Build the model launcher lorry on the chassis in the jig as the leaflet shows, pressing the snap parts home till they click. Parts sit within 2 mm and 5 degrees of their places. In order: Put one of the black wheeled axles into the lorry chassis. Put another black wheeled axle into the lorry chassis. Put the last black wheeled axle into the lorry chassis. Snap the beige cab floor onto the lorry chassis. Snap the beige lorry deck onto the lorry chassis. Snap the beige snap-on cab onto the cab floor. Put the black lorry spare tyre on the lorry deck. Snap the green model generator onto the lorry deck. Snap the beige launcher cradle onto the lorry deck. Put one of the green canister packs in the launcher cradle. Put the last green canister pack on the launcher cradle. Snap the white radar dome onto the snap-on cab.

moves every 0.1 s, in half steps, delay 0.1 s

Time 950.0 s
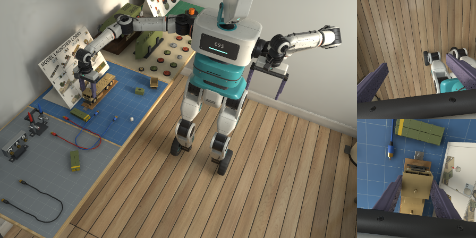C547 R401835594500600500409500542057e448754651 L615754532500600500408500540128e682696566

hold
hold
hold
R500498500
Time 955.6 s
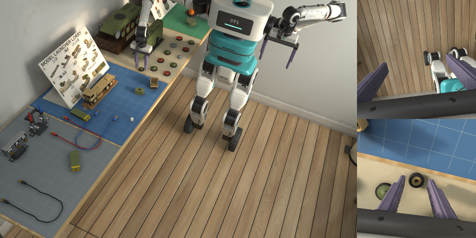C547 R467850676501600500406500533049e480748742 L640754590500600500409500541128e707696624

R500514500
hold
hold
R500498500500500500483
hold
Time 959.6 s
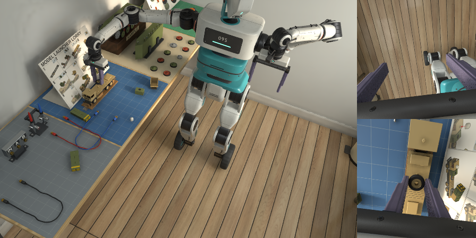C547 R410829613501600501409501542035e453753673 L619754544500600500409500541128e686696577

hold
hold
hold
hold
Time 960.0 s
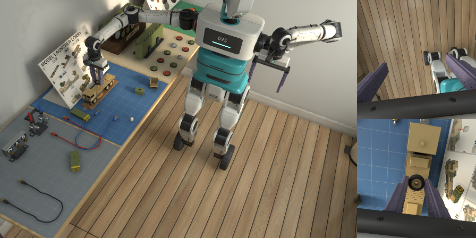C547 R410829613501600500409501542035e454753674 L619754545500600500409500541128e686696578

hold
hold
R500516500
R500534500
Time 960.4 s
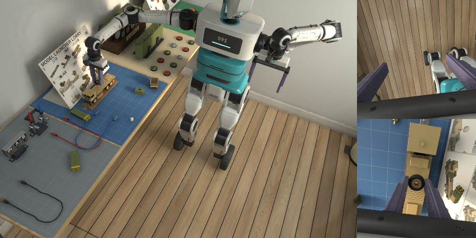C547 R410832613501600500409501542035e453753673 L619754544500600500409500541128e686696578

R498534500
R498526500
R500520500
R500524500
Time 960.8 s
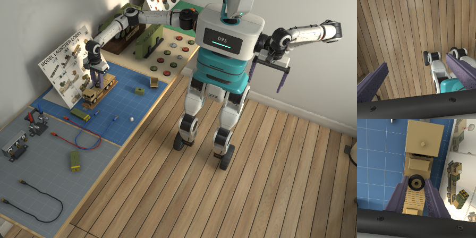C547 R410835613501600500409501542035e453755672 L620754545500600500409500541128e686696578

R500526500500498500500
hold
hold
hold
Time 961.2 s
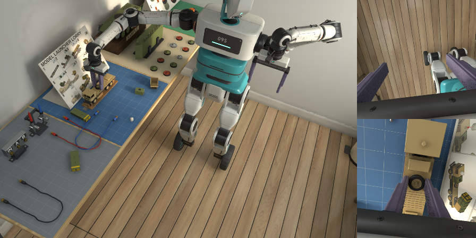C547 R410838613501600500409501541035e454755672 L619754544500600500409500541128e686696578

R500502500500500500510
hold
hold
hold
hold
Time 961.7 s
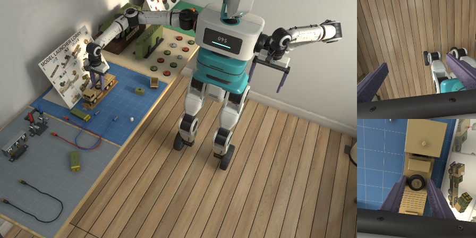C547 R410838613501600500409501541045e454755672 L619754544500600500409500541128e686696578

hold
R500496500
R500480500
R502464500
R514464502
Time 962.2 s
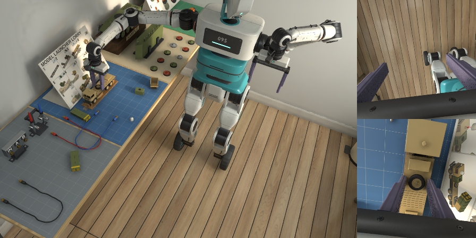C547 R410835613501600500409501541045e454754673 L619754544500600500409500541128e686696578

R530472504500498500518
R558482508500492500500
R584490511500490500500
R598496513500490498500
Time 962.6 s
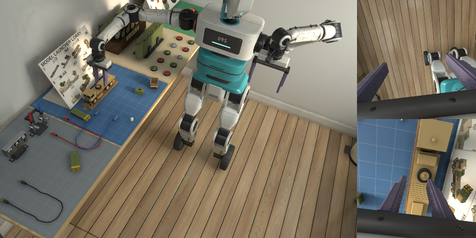C547 R422830615500600500407500537063e455751682 L619754544500600500409500541128e686696578

R604500513500490498500
R606506515502490498500
R606506515502488498500
R606506515500488498500
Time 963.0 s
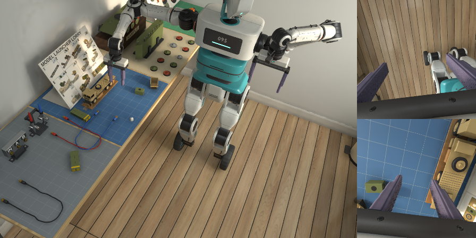C547 R442830618499600500405499530063e457748691 L619754544500600500409500541128e686696578

R604508513500490498500
R590508511500492498500
R570508510500492498500
R548514506
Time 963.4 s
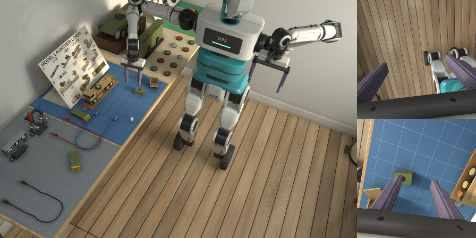C547 R465831621499600500403499522063e459747694 L619754544500600500409500541128e686696578

R528518504500496498500
R512512502
hold
hold
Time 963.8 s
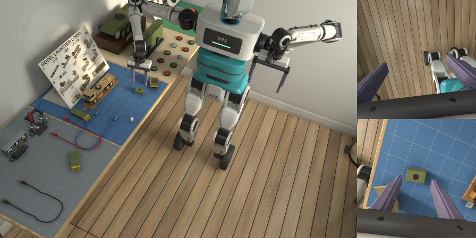C547 R469834621500600500402500521063e458748694 L619754544500600500409500541128e686696578

hold
hold
R500500500
hold
R500500502
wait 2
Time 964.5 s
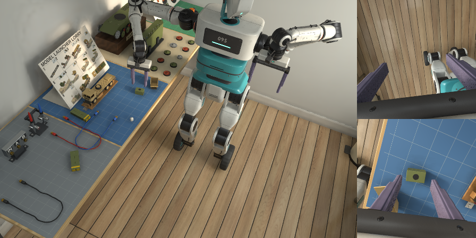C547 R469834622500600500402500521063e459747694 L619754544500600500409500541128e686696578

hold
R502520500
R502540502
R502552502502498500500
R502554502
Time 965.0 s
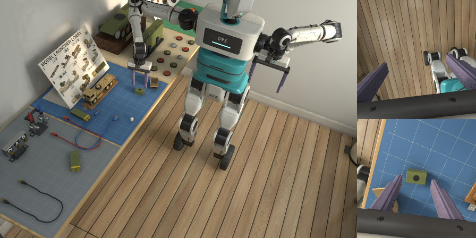C547 R469840622500600500402500520063e458749692 L619754544500600500409500541128e686696578

R502544502
R500528500
R500514500
hold
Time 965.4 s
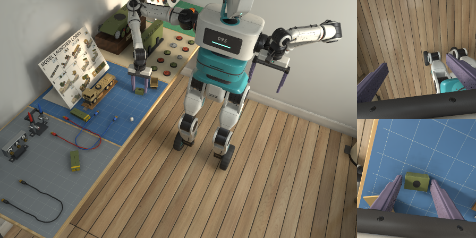C547 R469848622500600501402500520063e457751689 L619754544500600500409500541128e686696578

hold
R500498500500500500484
hold
hold
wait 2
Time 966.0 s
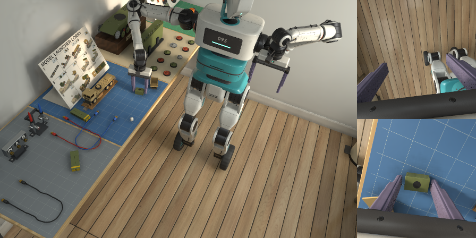C547 R469848622500600501402500520063e457751690 L619754544500600500409500541128e686696578

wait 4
R500500500500500500496
hold
hold
R500476500500500500490
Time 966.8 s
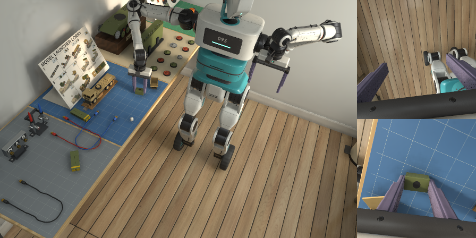C547 R469848622500600501402500520049e457751690 L619754544500600500409500541128e686696578

R498448500
R490428500
R476420500500502500500
R444436500500508498500
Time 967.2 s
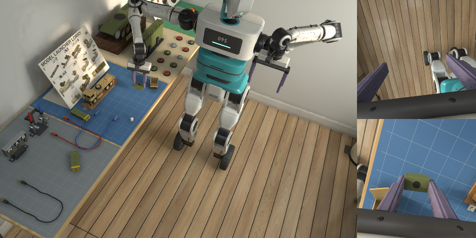C547 R465832622500600500402500521049e459747694 L619754544500600500409500541128e686696578

R414458501500512498500
R400470503500512500500
R394474503500512502500
R392476501502512502500
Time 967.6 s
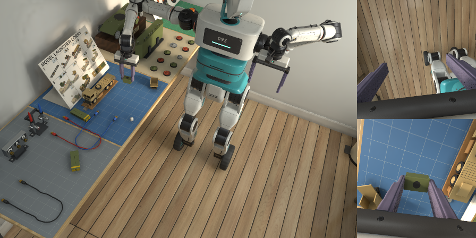C547 R443825622501600500405501530049e459746695 L619754544500600500409500541128e686696578

R394476501502512502500
R394476501500514502500
R398476503500514502500
R416480503500510504500
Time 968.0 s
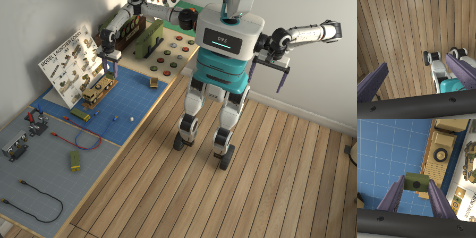C547 R420820623502600500408501540049e457749689 L619754544500600500409500541128e686696578

R440486500500506504500
R470494500
R490498500
hold
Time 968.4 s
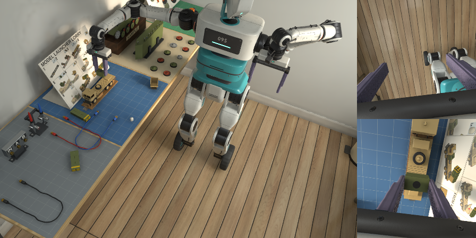C547 R414818623500600500409500541049e456750685 L619754544500600500409500541128e686696578

hold
hold
B509500500
B525500500
B538500500
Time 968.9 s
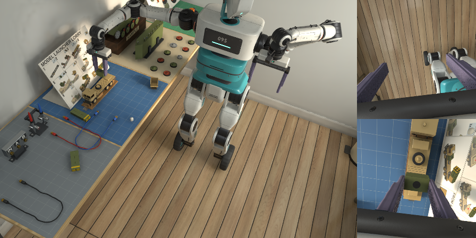C547 R413818621500600499409500541049e454750682 L619754543500600499409500541128e684696573

B542500500
B536500500
B521500500
hold
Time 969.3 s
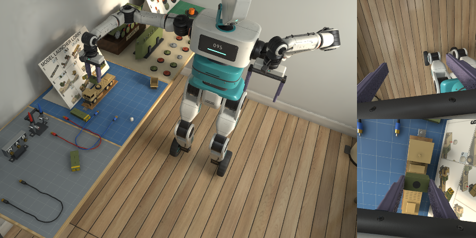C547 R406819604500600501409500541049e447750667 L611754526500600500409500541128e678696560

hold
hold
hold
hold
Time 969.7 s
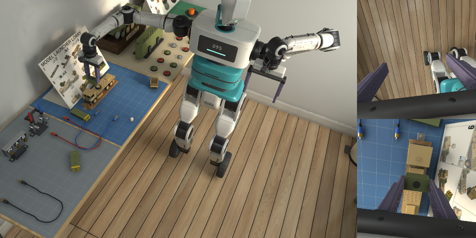C547 R406818605500600500409500541049e448750668 L611754527500600500409500541128e678696560

hold
hold
R500518500
R500536498
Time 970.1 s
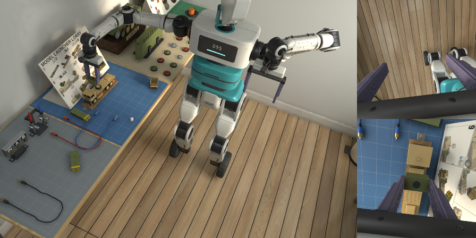C547 R406819605500600500409500541049e448750668 L611754527500600500409500541128e678696560

R500546498
R500548500
R500546500
R500540500
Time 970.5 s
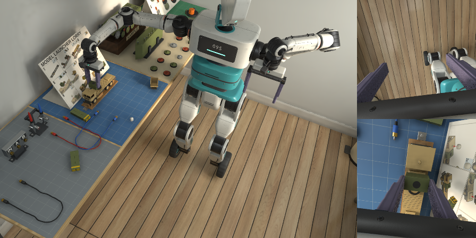C547 R406830605500600500409500541049e447752667 L611754527500600500409500541128e678696560

R500530500
R500520500
R500510500
hold
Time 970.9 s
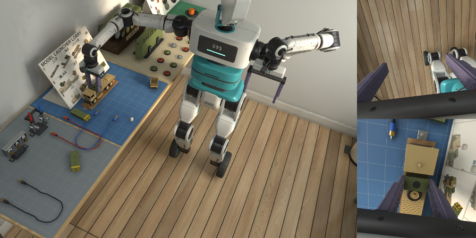C547 R406835605500600500409500541049e447753666 L611754527500600500409500541128e678696560

hold
R500508500
R500516500
R500522500
R500528500
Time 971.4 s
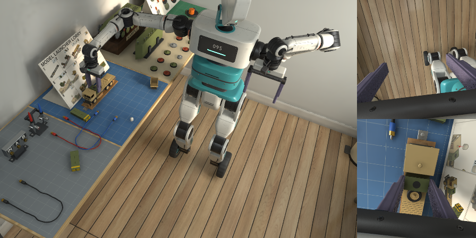C547 R406835605500600500409500541049e447753666 L612754527500600500409500541128e678696560

R500528500
R500530500
hold
R500528500
R500520500
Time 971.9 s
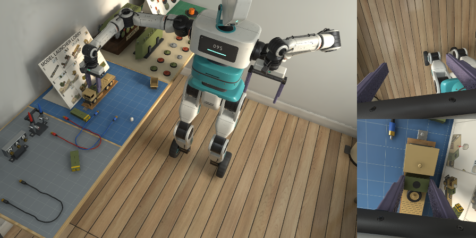C547 R406835605500600500409500541049e447753666 L612754527500600500409500541128e678696560

R500512500
R500508500
R500504500
hold
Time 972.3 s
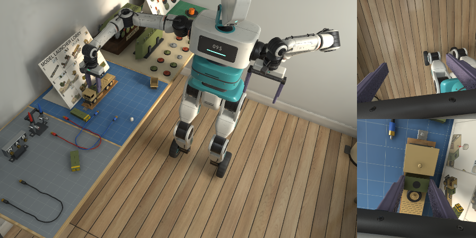C547 R406835605500600500409500541049e447753666 L611754527500600500409500541128e678696560

hold
R500500498
R500498498
R500496498
R500494500
hold
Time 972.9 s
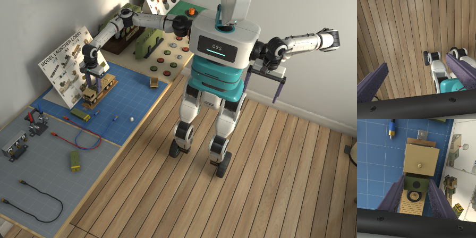C547 R406835605500600500409500541049e447753666 L611754527500600500409500541128e678696560

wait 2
R500500498
R500504498500502500510
hold
R500502500500500500500
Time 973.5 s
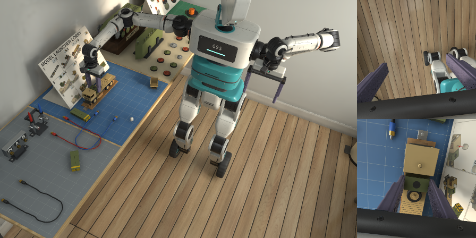C547 R406835605500600500409500542049e447753666 L611754527500600500409500541128e678696560

hold
hold
hold
R500496500
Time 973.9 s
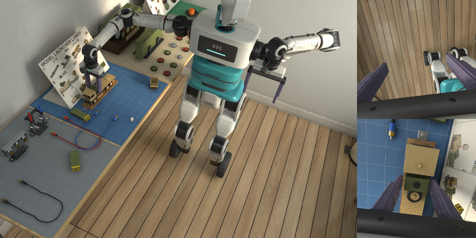C547 R406835605500600500409500542059e447753666 L611754527500600500409500541128e678696560

R500478500
R502456500
R510446496500498500500
R524446490500494500500
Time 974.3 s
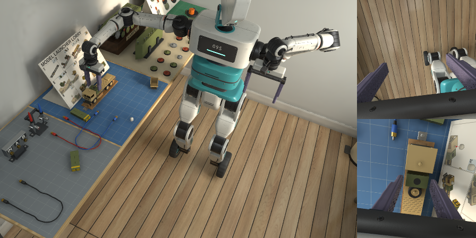C547 R407827604500600500409500541059e448751667 L611754527500600500409500541128e678696560

R552464476500486500500
R580486463500480500500
R594504457500476498500
R596514457500474498500
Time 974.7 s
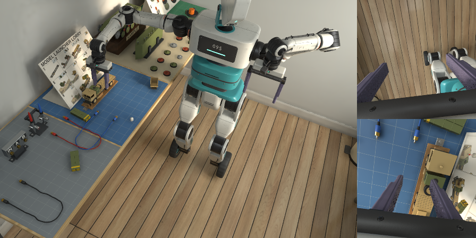C547 R423822597499600500404500528059e448750668 L611754527500600500409500541128e678696560

R598520455500474498500
R598524455500476498500
R596526457500476498500
R594524459500476498500e494518460
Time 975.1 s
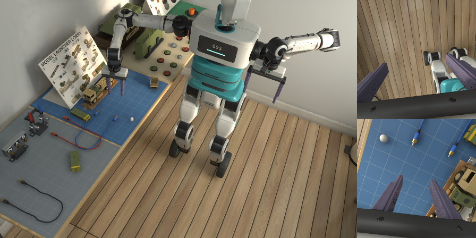C547 R447828587500600500400500506059e447754663 L611754527500600500409500541128e678696560

R576520465500482500500e494512464
R554514474500488500500
R528506488500492498500
hold
